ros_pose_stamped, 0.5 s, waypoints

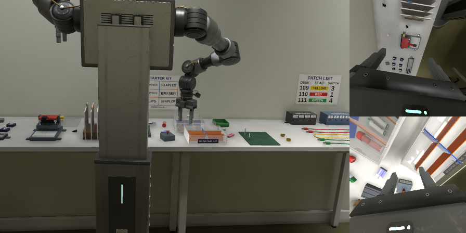R 449 -266 894, 0 0 -100, -59 -80 0, 58. L 441 389 1300, 0 0 -100, -100 -4 0, 110. Base. Camera -1426 -158 1431, 96 -2 -27, -1 -100 4
right_pose: {position: {x: 0.4485, y: -0.2659, z: 0.8944}, orientation: {x: 0.950, y: -0.312, z: -0.001, w: 0.000}}
right_gripper: {position: 0.0583}
left_pose: {position: {x: 0.4413, y: 0.3893, z: 1.2997}, orientation: {x: 0.720, y: -0.694, z: -0.001, w: 0.002}}
left_gripper: {position: 0.1100}
base: {forward: 0.0000, left: 0.0000, turn_left: 0.000}

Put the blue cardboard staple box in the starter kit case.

right_pose: {position: {x: 0.5032, y: -0.1595, z: 0.8942}, orientation: {x: 1.000, y: 0.017, z: 0.002, w: 0.000}}
right_gripper: {position: 0.0693}
left_pose: {position: {x: 0.4401, y: 0.3889, z: 1.3002}, orientation: {x: 0.720, y: -0.694, z: 0.000, w: 0.002}}
base: {forward: -0.0001, left: 0.0000, turn_left: 0.000}
